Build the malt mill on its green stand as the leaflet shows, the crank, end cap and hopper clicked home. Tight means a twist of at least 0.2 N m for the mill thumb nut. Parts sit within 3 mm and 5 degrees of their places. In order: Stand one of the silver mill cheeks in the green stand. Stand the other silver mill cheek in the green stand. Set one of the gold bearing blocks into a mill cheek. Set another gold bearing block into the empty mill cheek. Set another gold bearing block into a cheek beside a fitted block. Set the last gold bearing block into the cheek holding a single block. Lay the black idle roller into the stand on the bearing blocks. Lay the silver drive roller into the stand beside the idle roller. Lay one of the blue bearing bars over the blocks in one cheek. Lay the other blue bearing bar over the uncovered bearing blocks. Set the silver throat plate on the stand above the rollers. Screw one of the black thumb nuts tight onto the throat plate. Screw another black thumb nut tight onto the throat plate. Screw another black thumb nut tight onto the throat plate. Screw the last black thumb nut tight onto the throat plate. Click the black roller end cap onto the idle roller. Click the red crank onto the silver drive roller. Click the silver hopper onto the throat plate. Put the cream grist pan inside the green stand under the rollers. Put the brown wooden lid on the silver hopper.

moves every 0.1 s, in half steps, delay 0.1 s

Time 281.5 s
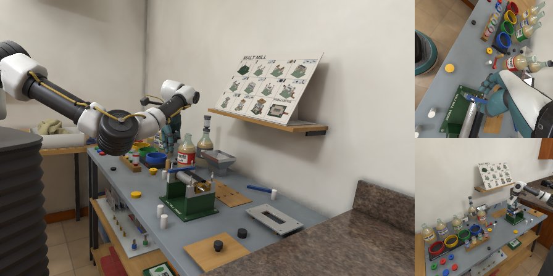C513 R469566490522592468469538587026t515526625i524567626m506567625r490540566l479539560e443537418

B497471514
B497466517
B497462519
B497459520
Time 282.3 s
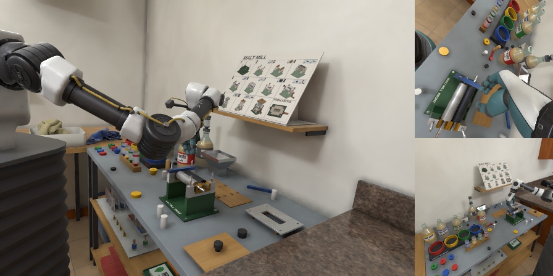C513 R493566490526592471459538583026t515526625i524567626m506567625r490540566l479539560e476537416

B496454522
B497456522
B497458521
B497461519
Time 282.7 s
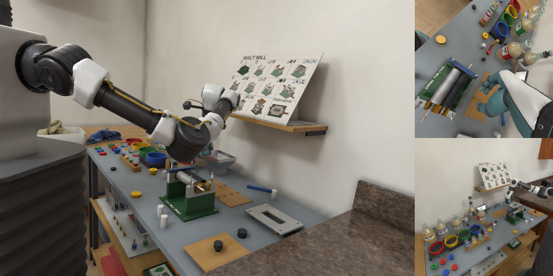C513 R505566491527592472454538581026t515526625i524567626m506567625r490540566l479539560e490537417

B497465517
B497470515
B498475512
B499480509
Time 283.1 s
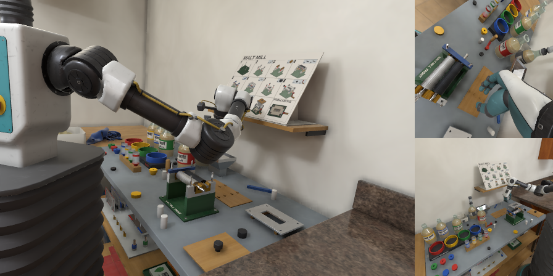C513 R516566494529592474450538578026t515526625i524567626m506567625r490540566l479539560e506537418

B499486507
B499493504
hold
hold
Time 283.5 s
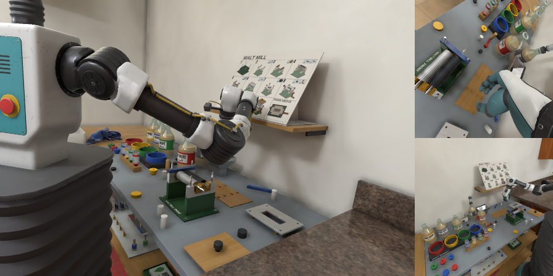C513 R520566495529592474448538577026t515526625i524567626m506567625r490540566l479539560e510537419

hold
hold
hold
R500500498
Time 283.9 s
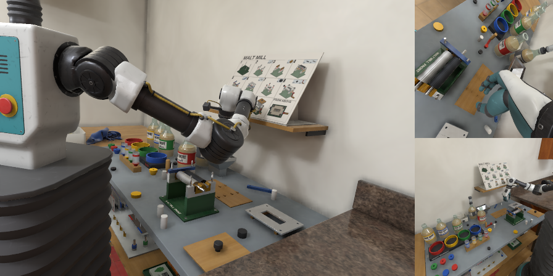C513 R519566495529592474449538577026t515526625i524567626m506567625r490540566l479539560e510537419

R498508500e502510498
R496522500e502524500
R496540500e502540498
R496550498e504546496
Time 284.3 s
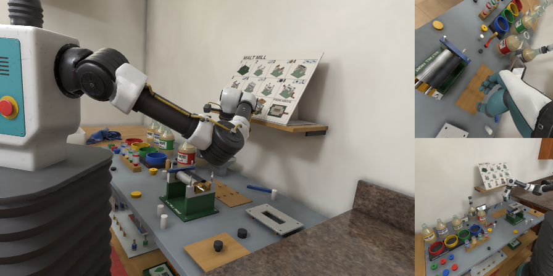C513 R519568495529592474449538577026t515526625i524567626m506567625r490540566l479539560e510539418

R498552498e504548496
R498550500e504546498
R498540500e504542500
R496540500500500500500e506540498
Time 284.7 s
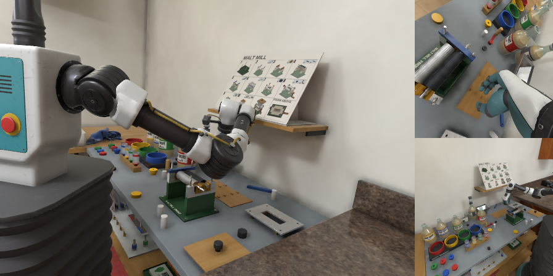C513 R519580495529592474448538577026t515526625i524567626m506567625r490540566l479539560e510549418

R498538498e506540498
R498542498e506542498
R498542498e508542498
R498544500e508542498
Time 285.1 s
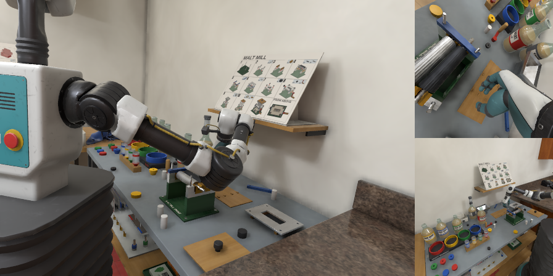C513 R519589495529592474448538577026t515526625i524567626m506567625r490540566l479539560e512559418

R498544498e508540496
R498542498e508538496
R496534498e510534495
R498520500e510526497
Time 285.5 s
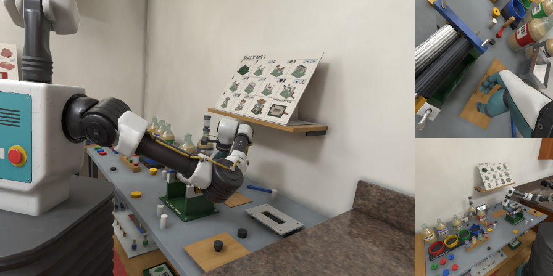C513 R519599495529592474448538577026t515526625i524567626m506567625r490540566l479539560e513567417

hold
hold
hold
hold
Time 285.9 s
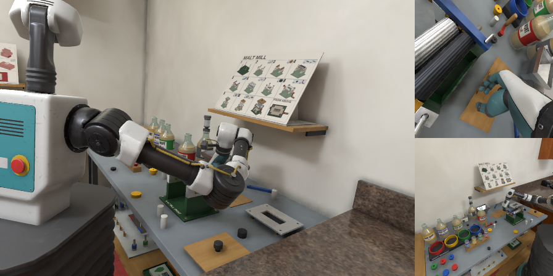C513 R519600495529592474448538577026t515526625i524567626m506567625r490540566l479539560e514569417

hold
hold
Rt500499500i500502500m500499499
Rt500491501i499511502m499491494
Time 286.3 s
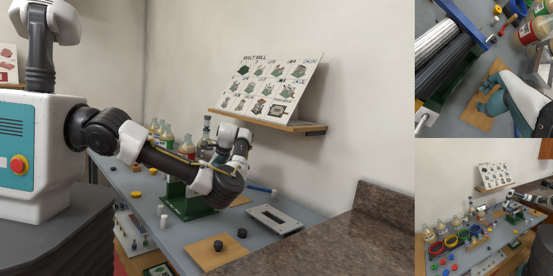C513 R519601495529592474448538577026t515526625i524567626m506567625r490540566l479539560e514569417

Rt500478502i497525502m499481478
Rt500468499i495531499m500480463
Rt500470497i493527496m500488460
Ri497516496m501495475
